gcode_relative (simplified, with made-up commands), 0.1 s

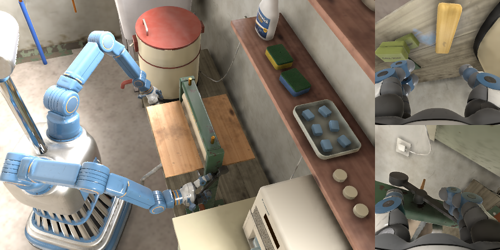R 727 5 806, 85 52 -8, 13 -35 -93, 65, tips 0 -71 116, 11 12 112, -15 22 117. L 335 577 579, 46 10 -88, -21 98 0, 73, tips 0 49 116, 15 -47 118, -16 -47 117. Camera 784 -669 2163, -13 58 -80, 97 26 3

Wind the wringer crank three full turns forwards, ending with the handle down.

T1 G91 G1 X-13.1 Y-9.6 Z-16.7 A0.0 B0.1 C0.3 S65.7
T2 G91 G1 X0.0 Y0.0 Z0.0 A0.0 B0.0 C0.0 S73.8
